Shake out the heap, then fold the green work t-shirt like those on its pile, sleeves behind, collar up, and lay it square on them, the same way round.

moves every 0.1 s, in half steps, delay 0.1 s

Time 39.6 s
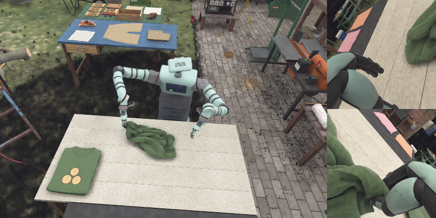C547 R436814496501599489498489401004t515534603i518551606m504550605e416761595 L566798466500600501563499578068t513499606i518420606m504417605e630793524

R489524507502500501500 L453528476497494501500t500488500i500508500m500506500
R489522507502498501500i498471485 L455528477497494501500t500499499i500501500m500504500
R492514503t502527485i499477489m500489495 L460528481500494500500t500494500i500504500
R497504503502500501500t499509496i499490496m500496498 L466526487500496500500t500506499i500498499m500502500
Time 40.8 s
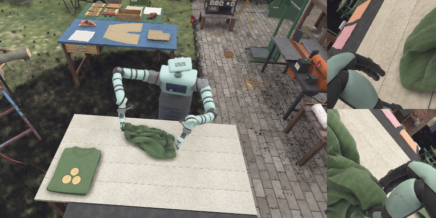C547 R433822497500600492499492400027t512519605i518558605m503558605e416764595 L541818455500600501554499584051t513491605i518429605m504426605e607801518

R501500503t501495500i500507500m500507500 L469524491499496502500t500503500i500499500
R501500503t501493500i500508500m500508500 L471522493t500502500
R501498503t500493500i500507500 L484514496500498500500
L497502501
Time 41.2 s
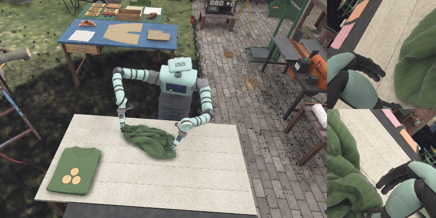C547 R432822497500600492499492400039t513514605i518566605m503566605e416764595 L534823453500600501552499585051t513492605i518429605m504428605e600802518

hold
L503496503
hold
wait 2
L499514497
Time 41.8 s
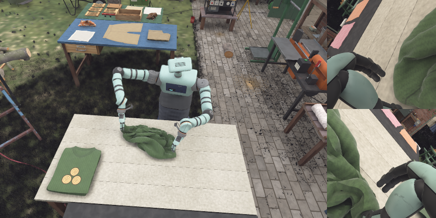C547 R432822497500600492499492400045t512511605i518568605m503568605e416764595 L534824453500600501552499586052t513493605i518428605m504428605e600803518

L496534494498500499500
L497540492
L497540492
L496540494
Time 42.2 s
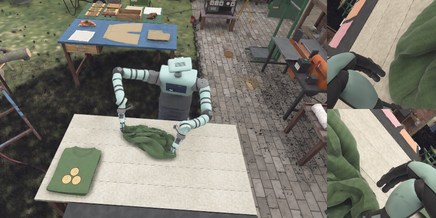C547 R432822497500600492499492400045t512511605i518568605m503568605e416764595 L533830451500600500552500586052t513493605i518428605m504428605e598805518

L498536495
L499520497
L500504500497500501500
hold
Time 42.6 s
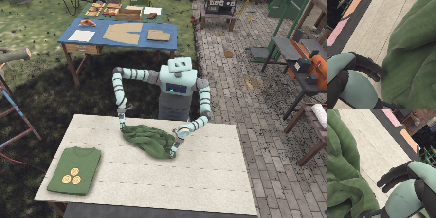C547 R432822497500600492499492400045t512511605i518568605m503568605e416764595 L531838449500600500552500586052t513493605i518428605m504428605e596809519

L503496503
hold
L503502503
L503506503
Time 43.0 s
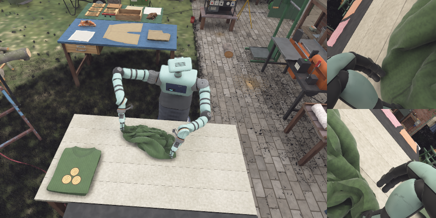C547 R432822497500600492499492400045t512511605i518568605m503568605e416764595 L531838449500600499552501586052t513493605i518428605m504428605e597809519

L501508503
L501508503
L503508503
L503508503
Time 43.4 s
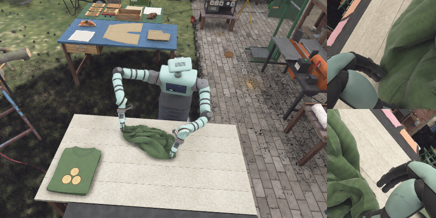C547 R432822497500600492499492400045t512511605i518568605m503568605e416764595 L531840449500600499552501586052t513493605i518428605m504428605e597810519

L503506503
L503508503
L503510503503500499500
L502498501500500500500m500501500
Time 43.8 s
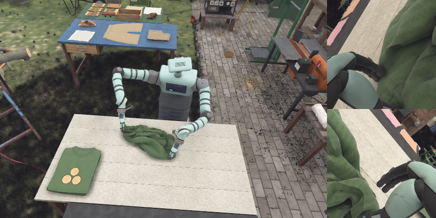C547 R432822497500600492499492400045t512511605i518568605m503568605e416764595 L531842449500600499552501586053t513493605i517427605m504428605e597811520

L502496501500500500500i501502500
hold
L503498503
hold
